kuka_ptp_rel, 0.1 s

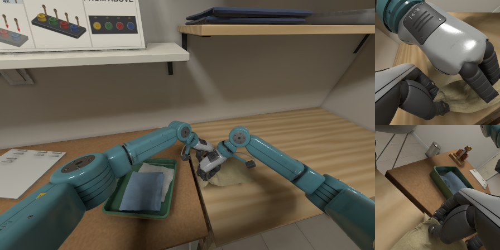R joints 45 42 -39 107 82 -81 -50, 439 -158 44, 0 0 -100, -6 100 0, 0, tips 16 41 123, 21 57 125, 5 54 125. L joints 82 -9 -84 51 90 -52 -34, 520 -168 45, 0 -1 -100, -6 100 -1, 0, tips 16 -34 125, 21 -48 125, 3 -46 125. Torso joints 230. Base. Head -12 38. Camera 185 -18 536, 77 -16 -62, -21 -98 0

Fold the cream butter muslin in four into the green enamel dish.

R: PTP_REL {A1 0.32, A2 -0.17, A3 -0.03, A4 0.07, A5 0.02, A6 -0.23, A7 0.35}
L: PTP_REL {A1 0.17, A2 0.24, A3 0.18, A4 0.26, A5 0.16, A6 -0.31, A7 -0.22}
